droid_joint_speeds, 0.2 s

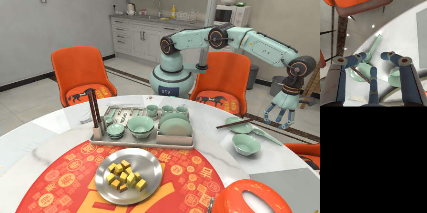R joints -49 61 37 -8 75 86, 433 527 101, 1 1 -100, 82 -58 0, 40, tips 0 -28 146, 24 14 147, -24 14 147. Torso joints 205. Base. Camera 1139 129 569, -83 -14 -54, -18 98 2

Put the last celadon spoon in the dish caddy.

[0.02, 0.09, 0.00, 0.00, -0.08, -0.01, 0.71, 0.000, 0.000, 0.000, 0.000, 0.000, 0.000, 0.000, 0.000, 0.000, 0.000, 0.000, 0.000, 0.00]
